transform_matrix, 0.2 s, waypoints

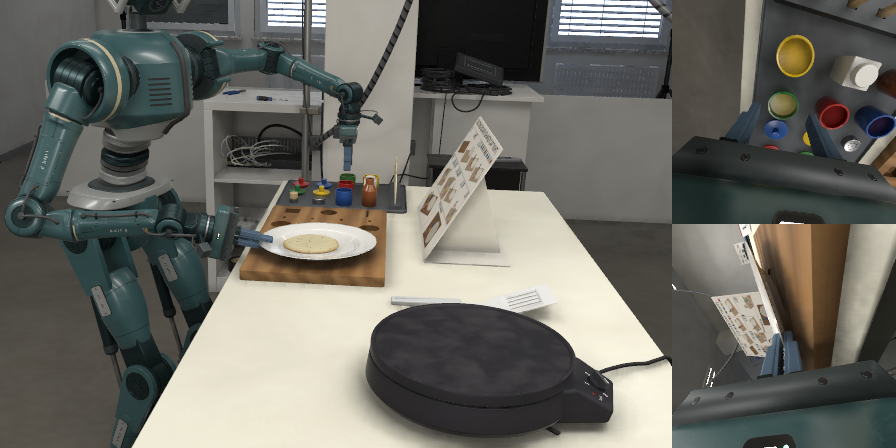R 454 -139 891, 82 51 -24, -21 -12 -97, 4. L 377 498 931, 0 1 -100, 34 -94 -1, 64. Base. Camera 1208 -1494 1432, -38 87 -30, 91 41 3
right matrix: 0.526 -0.210 0.824 0.454 -0.851 -0.118 0.512 -0.139 -0.010 -0.970 -0.241 0.891; gripper: 0.004
left matrix: 0.942 0.335 0.001 0.377 0.335 -0.942 0.007 0.498 0.003 -0.006 -1.000 0.931; gripper: 0.064
base: 0.000 0.000 0.000

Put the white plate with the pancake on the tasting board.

right matrix: 0.526 -0.193 0.828 0.454 -0.850 -0.110 0.514 -0.138 -0.009 -0.975 -0.222 0.892; gripper: 0.000
left matrix: 0.942 0.335 0.001 0.376 0.335 -0.942 0.007 0.498 0.003 -0.006 -1.000 0.931
